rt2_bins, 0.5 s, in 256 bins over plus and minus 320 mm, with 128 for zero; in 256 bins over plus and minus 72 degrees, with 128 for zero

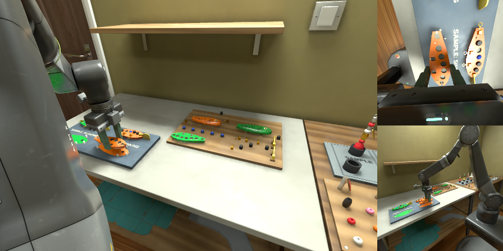R 427 313 59, 0 -1 -100, 100 -1 0, 47. Base. Camera 67 -121 421, 78 34 -53, 38 -93 -3

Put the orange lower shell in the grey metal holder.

0 128 128 126 128 128 128 156 128 128 128
